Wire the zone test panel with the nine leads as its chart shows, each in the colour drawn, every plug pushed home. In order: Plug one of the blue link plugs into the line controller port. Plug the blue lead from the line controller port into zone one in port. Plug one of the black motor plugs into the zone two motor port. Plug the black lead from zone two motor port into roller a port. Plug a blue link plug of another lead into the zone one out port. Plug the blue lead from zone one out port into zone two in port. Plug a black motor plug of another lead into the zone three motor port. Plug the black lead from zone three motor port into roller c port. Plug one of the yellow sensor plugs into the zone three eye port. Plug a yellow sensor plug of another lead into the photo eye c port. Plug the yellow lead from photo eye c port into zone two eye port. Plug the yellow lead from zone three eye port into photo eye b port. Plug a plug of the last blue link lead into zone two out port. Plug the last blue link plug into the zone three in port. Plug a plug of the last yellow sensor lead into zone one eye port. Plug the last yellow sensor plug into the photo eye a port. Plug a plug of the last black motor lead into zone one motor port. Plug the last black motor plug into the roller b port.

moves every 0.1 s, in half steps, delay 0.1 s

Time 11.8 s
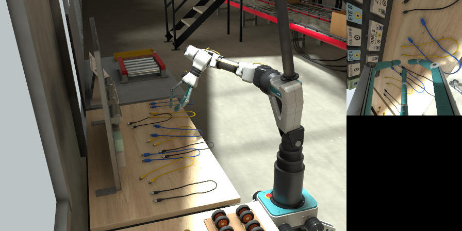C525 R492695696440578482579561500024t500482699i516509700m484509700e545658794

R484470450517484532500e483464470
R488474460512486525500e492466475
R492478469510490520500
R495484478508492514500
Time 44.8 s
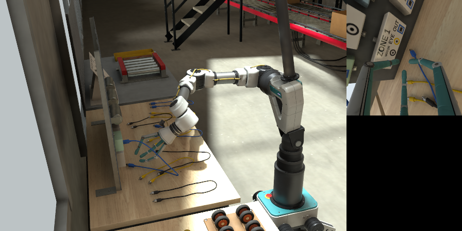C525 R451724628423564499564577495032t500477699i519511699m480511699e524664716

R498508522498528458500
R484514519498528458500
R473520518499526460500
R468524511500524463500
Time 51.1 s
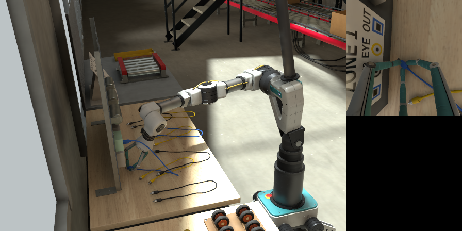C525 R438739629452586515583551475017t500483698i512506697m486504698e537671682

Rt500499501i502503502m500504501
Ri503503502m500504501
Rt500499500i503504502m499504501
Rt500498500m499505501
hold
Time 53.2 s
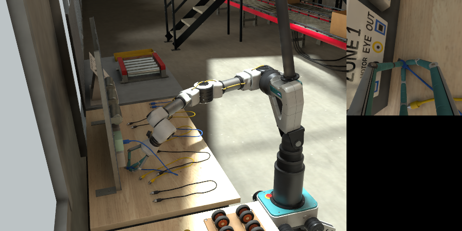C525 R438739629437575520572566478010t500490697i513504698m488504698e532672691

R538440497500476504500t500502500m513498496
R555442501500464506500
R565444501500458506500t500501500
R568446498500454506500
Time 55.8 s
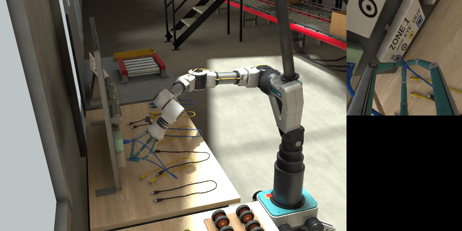C525 R444719618433573491571568518011t500490697i512506698m489505698e527662707

R490496497
R490496496
R490498497
R490498497t500504498i489495496m511495496
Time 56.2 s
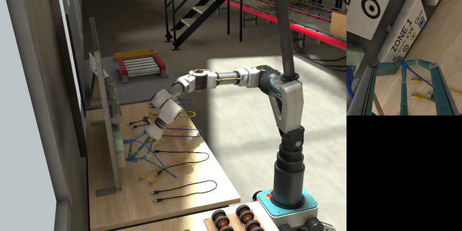C525 R442719617433574491572567519012t500489698i512506698m489506698e527662706

Rm511494496
R496496500
hold
hold
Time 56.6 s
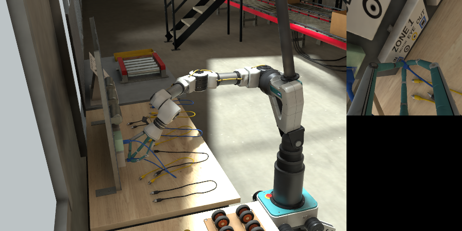C525 R442719617433574491572567519010t500492696i512506698m488506698e527663705

R496498500t500505498i483491493m517491493
R494498500t500507498i482490493m518491493
R491498499m519491492
Rt500504499i481491493
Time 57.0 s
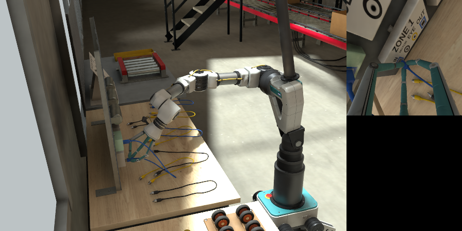C525 R442719617433574491572567519008t500494695i512506698m489505698e527663705

R489498500
R489498500i481490492m519490492
R489498500
Rm519491492
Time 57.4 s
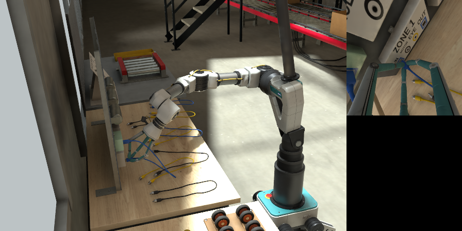C525 R441719617433574491572567519008t500495695i512506698m488505698e527663705

Rm520491492
Ri481490492
Rm520492492
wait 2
R498498501t500501500i490495497m510496497
R501498502t500499500i499500500m500499500
R504498500i500499500m500499500
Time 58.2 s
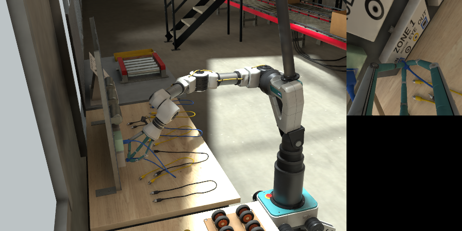C525 R441719617433574491572567519009t500495695i512507698m488506698e527663705

R508498499i500500499m501500500
Rt500499500m500501500
R508496499t500498500i500501500
R509498501499500507500t500499500i500501500
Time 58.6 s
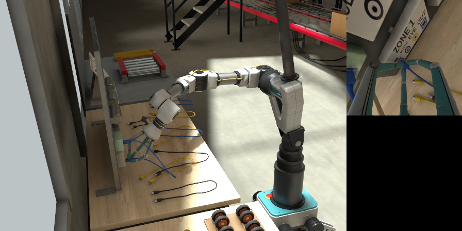C525 R441719617433574491571568519012t500494695i514507698m486506698e527662705

R512502502495500515500m500501499
R517506504493498525500
R521510504489496532500
R524512505487496538500
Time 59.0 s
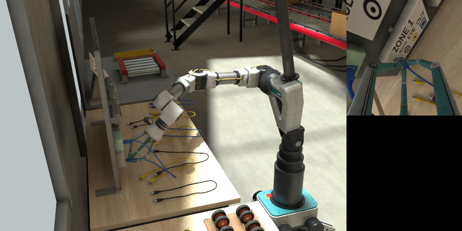C525 R442719617426567489565574517013t500493695i514508698m486507698e526662711

R524514505485496538500
R524516505487496538500t500498501m500500501
R522514506487496538500t500494502i500500501m499501501
R521512504489496532500t500494502
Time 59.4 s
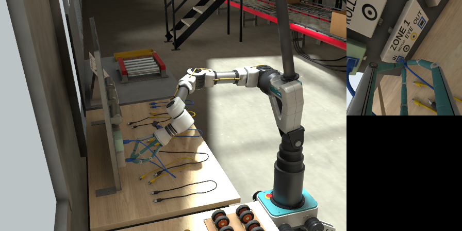C525 R445721618414548482547588512014t500491696i514508698m486507698e524664717

R516508502492498527500t500495502i501500501e498516505
R511504500t500496502m499501501e500510500
R508500499497500508500t500496502i501501501e500506496
R504500498499500503500i501501500
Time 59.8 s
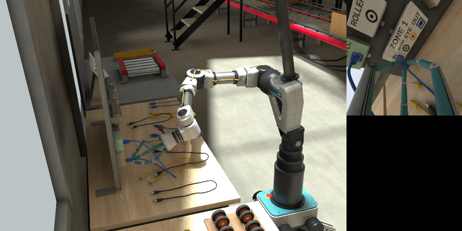C525 R446721619409535479534594508020t500484699i515508699m485508699e524666718

Ri501501500
R502498499t500499500
hold
R504496500t500505500i496498500m504498500
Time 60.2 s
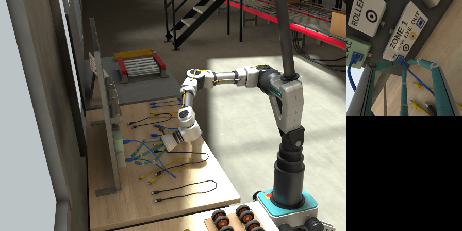C525 R447722619408534479533594508023t500482700i516509699m484509699e524666718

R503498503t500505500
R502500504t500505500i496498500m504498500
Rt500505500i496498500m504498500
Rt500505500i496498500m504498500
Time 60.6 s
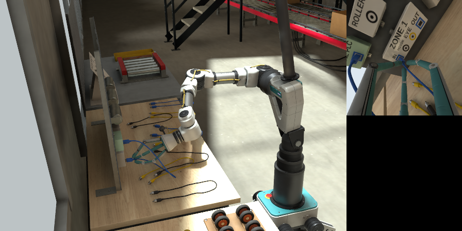C525 R447722619408534479533594508013t500488700i512507699m489506699e524666719

Rt500505500i496498500m504498500
R501496497t500501500i496497500m504498500
R498496496i496497500m504497500
R498494494i496497500m505496500
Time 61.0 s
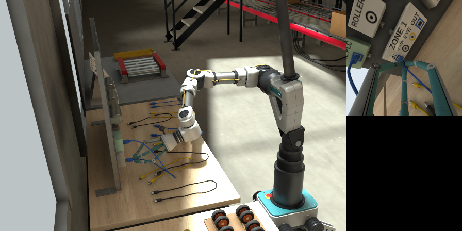C525 R447722619408534479533594508005t500491700i507504699m492505700e524666718

R495492493i495497500m501499500
R491490493t500505498i494497497m506496497
R485490495t500512496i486492494m515491493
R481492497t500517493i479488489m523486489
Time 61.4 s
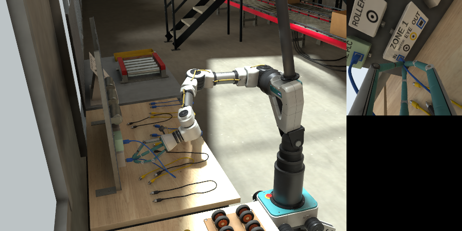C525 R446721618408534479533594508003t500492699i506504700m493505700e524666718

R476494499t500517493i478486489m524485488
R471494499
R468496500
R468496500
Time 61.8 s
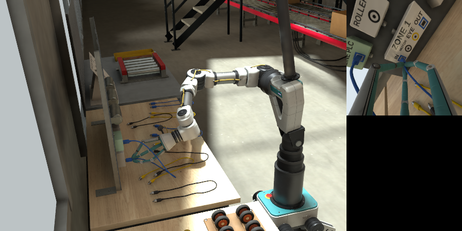C525 R445720618409535478534594508001t500495698i505506699m494507700e524666717

R468498502
hold
hold
R469502504
hold
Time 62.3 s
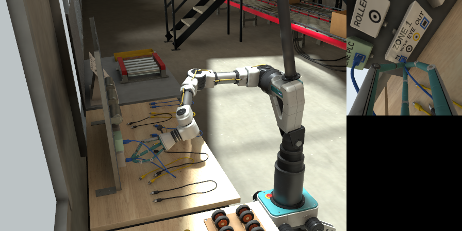C525 R445720618409535478534594508002t500496697i505507698m494508700e524666717

R468504507
R474502504
hold
hold
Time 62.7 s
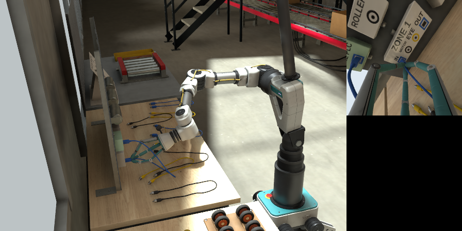C525 R443720618409535478534594508002t500497697i505507698m494508700e524666718

R486500502t500513496i479484491m522483489
R497500503t500506498i486488494m515487492
R508498503t500495501i500496499m501495497
R520496502t500487503i510502501m492501500
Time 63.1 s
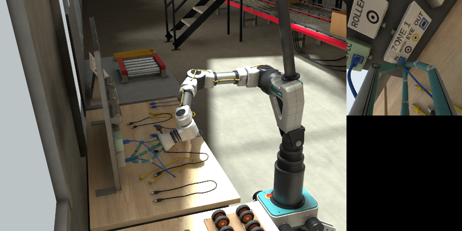C525 R444721618409535479534594508002t500494697i505505698m493507700e524666718

R532484504t500486503i512505501m491502500e500486504
R545474505m491503500e500478506
R560464510t500497500i503502500m496502500
R577462514m500501500
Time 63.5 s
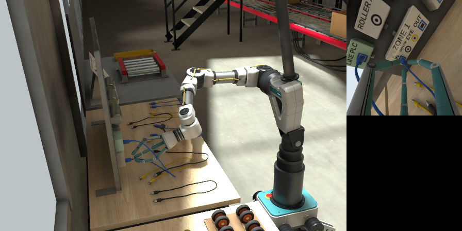C525 R450718619408534479533594508026t500481700i516510699m483509699e524663720

R597454521m501500500
R616450524t500501500e504460520
R627446526e506456515
R630446527e507454512
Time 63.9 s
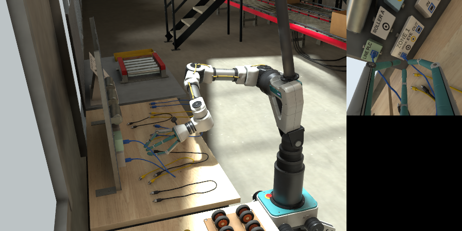C525 R467710623408534479533594508024t500482700i516509699m484510699e524656723

R631446529e507460508
R628450532e510460503
R621458541501504497500e514446498
R607466549500510494500e519434494
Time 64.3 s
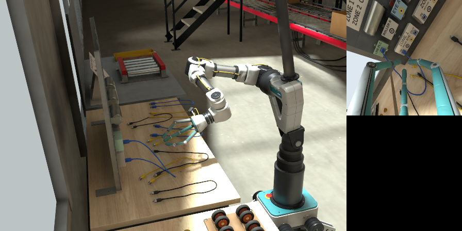C525 R488702629408534479533594507024t500482700i516509699m484509699e526649725

R582480553500520485500e524428486
R556492553501530476500e523442482
R535502553501536470500e519448488
R521510556502538467500e514464498
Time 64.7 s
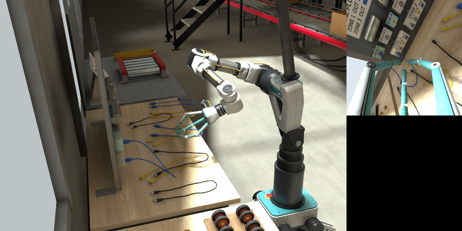C525 R499701639411544491544590502024t500482700i516509699m484509699e530638722

R508514557500540468500
R500518558500540468500e508480510
R488530555500538468500e498500516
R474538552501534470500e495510524
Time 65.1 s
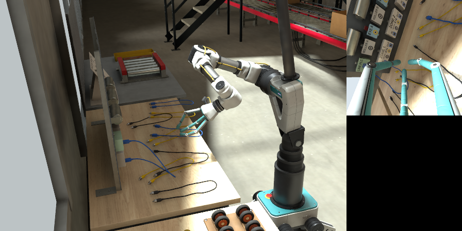C525 R500705650420560510559580491024t500482700i516509699m484509699e531634723

R456554550500524478500e481536538
R434572551500514489500e477550544
R417588545e476558542
R409590535
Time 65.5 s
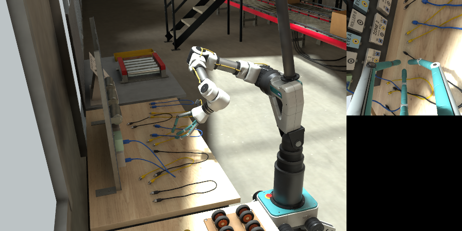C525 R490717659428567518565574484024t500482700i516509699m484509699e528641729

R417578525
R434562518
R459538510
hold
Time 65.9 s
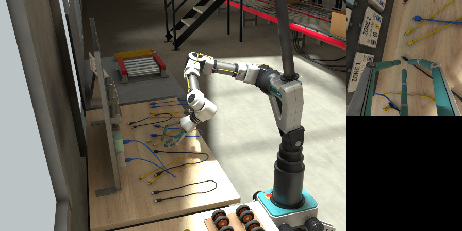C525 R478728663428567519565574484024t500482700i516509699m484509699e526648733

hold
hold
hold
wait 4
R486506503500496500500
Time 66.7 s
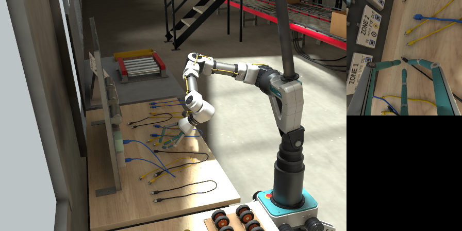C525 R477729663428567518565574484024t500482700i516509699m484509699e526649733

R469516508500492500500
R453526513500488500500
R450532514500486500500
R459530510
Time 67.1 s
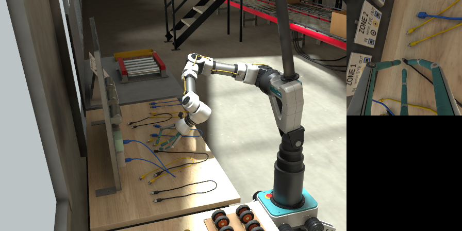C525 R471733664427567514566574487024t500482700i516509699m484509699e525651737

R474530506500492500500
R487528501
R496528500t500503500i498499500m502499500
R497520499t500505500i496498500m504498500e498512494
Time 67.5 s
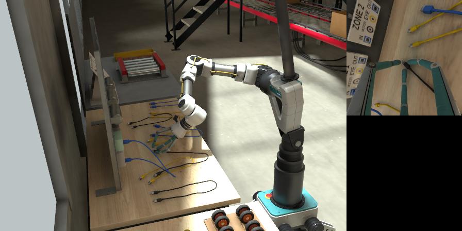C525 R467738665427567512566574490023t500483700i516509699m484509699e524654739

R502512499t500505500i496498500m504498500
Rt500505500i496499501m504499501
R504506498t500505500i496500501m504499501
Rt500501499i499502500m501502500
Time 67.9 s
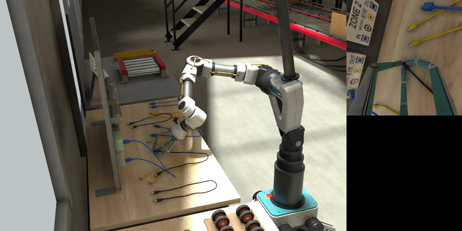C525 R467739665427567511566574490012t500488700i512504700m488504700e524654738

Rt500505498i494499498m506499498
Rt500510496i488497495m511497495
Rt500512496i485495495m514495495
hold
